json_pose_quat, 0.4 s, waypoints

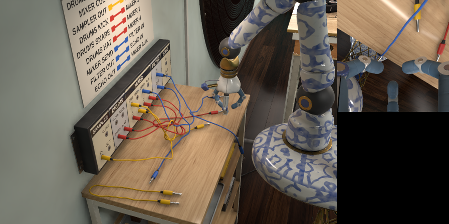R 355 -79 107, 0 0 -100, 10 -100 0, 33, tips 0 -25 133, 21 12 133, -21 12 132. Base. Camera 90 1079 896, 33 -76 -56, -93 -37 -5
{"arm": {"position": [0.355, -0.079, 0.107], "rotation": [0.002, -0.999, -0.049, 0.000], "gripper": 0.033, "thumb": [0.000, -0.025, 0.133], "index": [0.021, 0.012, 0.133], "middle": [-0.021, 0.012, 0.132]}, "base": [0.000, 0.000, 0.000]}

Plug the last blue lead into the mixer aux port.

{"arm": {"position": [0.351, -0.075, 0.089], "rotation": [0.003, -0.998, -0.038, -0.048], "gripper": 0.025, "thumb": [0.000, -0.022, 0.132], "index": [0.017, 0.009, 0.131], "middle": [-0.017, 0.010, 0.131]}}
